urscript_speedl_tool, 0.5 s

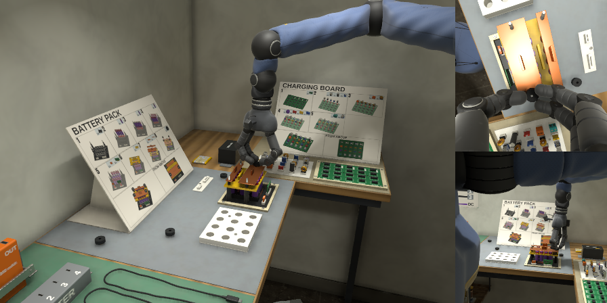R 101 435 1049, -3 100 -4, -79 1 61, 12, tips 0 -19 159, 15 15 161, -15 17 161. Base. Camera 1320, 0 35 94, 100 -1 0

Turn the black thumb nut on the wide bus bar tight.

speedl(in_tool([-0.004, 0.000, -0.004, 0.01, 0.00, -1.48]), a=5)
rq_move(221)
set_thumb([0.000, -0.010, 0.002])
set_index([0.000, 0.014, 0.002])
set_middle([0.000, 0.012, 0.002])
set_base([0.000, 0.000, 0.000])
